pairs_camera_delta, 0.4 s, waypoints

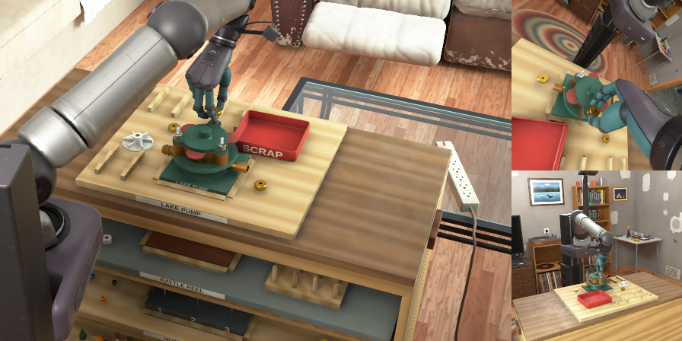R -86 -128 1792, 2 75 66, -55 55 -62, 19, tips 15 30 124, 24 63 125, 6 65 125, -10 41 59, -21 40 53. Camera 1107, 3 -80 -60

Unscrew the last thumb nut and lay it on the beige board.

position x=+0 y=-3 z=-2 grip=-15 thumb thumb_x=+1 thumb_y=+12 thumb_z=-3 index index_x=-1 index_y=-5 index_z=-2 middle middle_x=+0 middle_y=-5 middle_z=-2 ring ring_x=-1 ring_y=+1 ring_z=-3 little little_x=+0 little_y=+1 little_z=-1
